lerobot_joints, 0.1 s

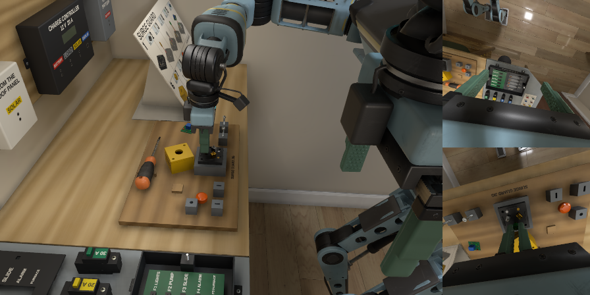R joints 123 24 -101 97 -86 81 -105, 502 -77 80, -1 1 -100, 5 100 1, 10. L joints 32 121 28 121 133 -97 41, 327 351 351, 0 0 -100, 0 100 0, 110. Torso joints 385. Base. Camera 468 561 578, -1 -79 -62, -100 -1 2
{"right_j1.pos": 123.2, "right_j2.pos": 23.8, "right_j3.pos": -100.6, "right_j4.pos": 97.0, "right_j5.pos": -86.4, "right_j6.pos": 80.6, "right_j7.pos": -104.9, "right_grip.pos": 9, "left_j1.pos": 32.0, "left_j2.pos": 120.9, "left_j3.pos": 27.9, "left_j4.pos": 120.8, "left_j5.pos": 132.7, "left_j6.pos": -97.3, "left_j7.pos": 40.6, "left_grip.pos": 100, "t1.pos": 385.0, "forward.pos": 0.0, "left.pos": 0.0, "turn_left.pos": 0.0}

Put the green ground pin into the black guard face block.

{"right_j1.pos": 122.7, "right_j2.pos": 23.5, "right_j3.pos": -100.8, "right_j4.pos": 96.4, "right_j5.pos": -86.4, "right_j6.pos": 80.6, "right_j7.pos": -105.7, "right_grip.pos": 0, "left_j1.pos": 32.0, "left_j2.pos": 120.9, "left_j3.pos": 27.9, "left_j4.pos": 120.8, "left_j5.pos": 132.7, "left_j6.pos": -97.3, "left_j7.pos": 40.6, "left_grip.pos": 100, "t1.pos": 385.0, "forward.pos": 0.0, "left.pos": -0.2, "turn_left.pos": 0.0}
